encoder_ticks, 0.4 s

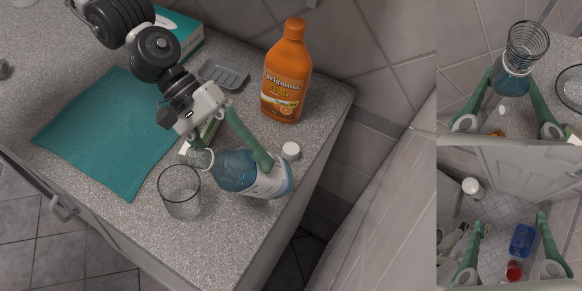R joints 44 127 29 140 -66 39 -45, 369 -374 396, 40 7 -92, 44 -89 12, 124. L joints 81 99 -78 104 -10 1 -154, 579 642 129, 82 -12 -56, -56 -39 -73, 68. Torso joints 473. Camera 719 369 637, -34 47 -81, 83 56 -2
2554,3488,2375,3646,1299,2496,1533,124,2968,3170,1156,3235,1932,2064,297,68,473

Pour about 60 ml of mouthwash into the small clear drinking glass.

2555,3487,2374,3646,1298,2496,1532,124,2920,3158,1091,3185,2106,2146,124,64,473
